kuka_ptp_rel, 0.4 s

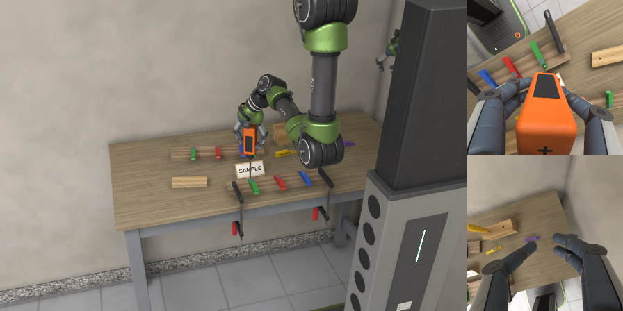R joints 20 -2 130 48 -99 92, 507 -273 361, 50 -5 -87, -21 -98 -6, 25, tips 0 -22 145, 12 20 146, -12 21 146. L joints 3 -14 115 -32 -78 -125, 412 294 183, 1 0 -100, 54 84 0, 36, tips 0 26 144, 12 -27 146, -12 -26 146. Torso joints 824. Base. Camera -956 724 1038, 82 -22 -53, -27 -96 -1

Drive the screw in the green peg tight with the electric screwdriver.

R: GRIP(24.9)
L: PTP_REL {A1 -0.20, A2 -0.06, A3 -0.05, A4 -0.10, A5 -0.01, A6 0.23}
L: GRIP(20.9)
